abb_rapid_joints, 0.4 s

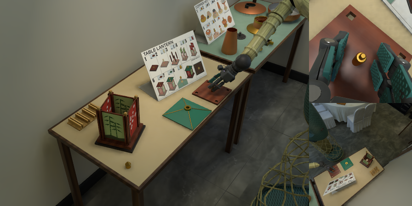R joints 67 86 70 128 11 46 88, 553 -462 60, 63 -7 -77, -10 -99 1, 47. Torso joints 737. Base. Camera 697 1172 1222, 10 -77 -63, -99 -12 -1
MoveAbsJ [66.8,85.8,70.2,127.8,10.7,46.2,87.7], vmax, fine, tool0;
g_MoveTo 47.5;
Set_torso [737.3];
Set_base [0.0,0.0,0.0];

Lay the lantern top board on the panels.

MoveAbsJ [63.0,84.7,72.8,126.4,9.1,45.8,89.0], vmax, fine, tool0;
Set_torso [735.8];
Set_base [-0.1,0.0,0.0];
